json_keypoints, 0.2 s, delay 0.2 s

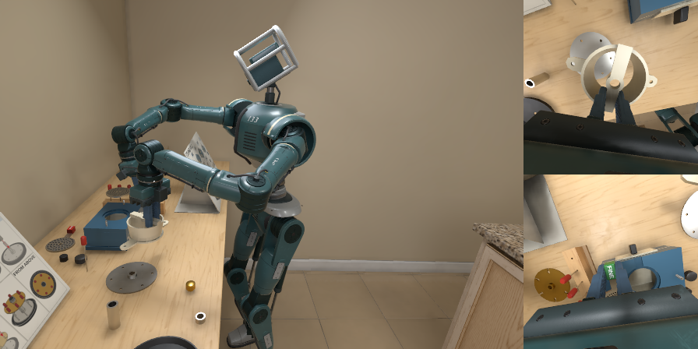R 508 -29 155, -20 8 -98, 40 92 -1, 17. L 501 234 163, 0 0 -100, -76 -66 0, 17. Base. Camera 583 1051 606, -44 -84 -33, -90 43 8
{"right": {"points": [532.9, -37.9, 271.7, 501.1, -45.6, 154.8, 515.9, -11.8, 154.3]}, "left": {"points": [501.0, 234.2, 282.9, 486.8, 222.0, 162.9, 514.9, 246.3, 162.9]}, "base": [0.0, 0.0, 0.000]}

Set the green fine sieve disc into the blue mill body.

{"right": {"points": [548.2, 20.0, 235.4, 521.1, 19.7, 118.1, 528.7, 38.6, 118.1]}, "left": {"points": [500.8, 234.4, 283.6, 493.1, 227.6, 163.6, 508.5, 240.9, 163.6]}, "base": [0.2, 0.0, 0.000]}
